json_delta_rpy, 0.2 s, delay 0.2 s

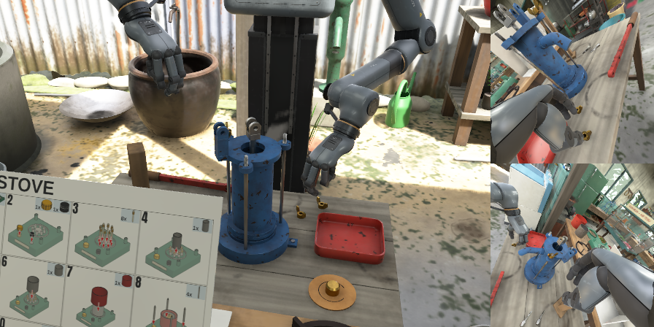R 468 -186 343, 0 1 -100, 60 80 0, 23, tips 17 27 123, 25 66 124, 6 67 124, -13 40 66. L 363 146 67, 1 0 -100, -78 62 -1, 34, tips 16 -22 123, 26 -72 124, 6 -72 124, -13 -41 62. Base. Camera 1312 126 685, -85 -15 -51, -17 98 0

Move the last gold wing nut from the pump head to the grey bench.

{"left": {"position": {"x": 4.3, "y": -21.3, "z": 40.0}, "rotation": {"roll": -0.4, "pitch": -0.4, "yaw": -3.4}, "grip": 0.36}}
